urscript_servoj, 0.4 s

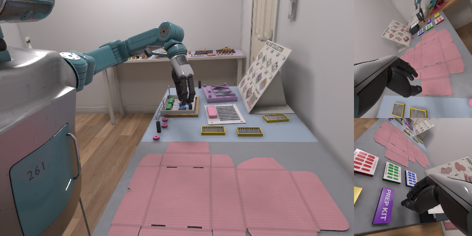R joints 87 90 -75 108 116 -60 -49, 457 -391 70, 0 0 -100, 53 85 0, 8, tips 15 33 124, 24 57 126, 7 57 125. L joints 83 90 -53 119 116 -71 -30, 431 334 167, 0 0 -100, -51 86 0, 26, tips 15 -26 125, 23 -67 126, 6 -68 126. Torso joints 168. Base. Camera 510 -414 418, -13 91 -39, 99 11 -6
servoj([1.5133, 1.5778, -1.3133, 1.8804, 2.0233, -1.0403, -0.8566]) # right
rq_move(233) # right
set_thumb([0.015, 0.033, 0.124]) # right
set_index([0.024, 0.057, 0.126]) # right
set_middle([0.007, 0.057, 0.125]) # right
servoj([1.4570, 1.5672, -0.9195, 2.0719, 2.0233, -1.2404, -0.5295]) # left
rq_move(186) # left
set_thumb([0.015, -0.026, 0.125]) # left
set_index([0.023, -0.067, 0.126]) # left
set_middle([0.006, -0.068, 0.126]) # left
set_torso([0.168])
set_base([0.000, 0.000, 0.0000])

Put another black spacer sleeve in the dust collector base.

servoj([1.5477, 1.5126, -1.2324, 2.0995, 1.9099, -1.0572, -0.5574]) # right
rq_move(255) # right
set_thumb([0.016, 0.039, 0.123]) # right
set_index([0.023, 0.055, 0.125]) # right
set_middle([0.007, 0.054, 0.124]) # right
rq_move(185) # left
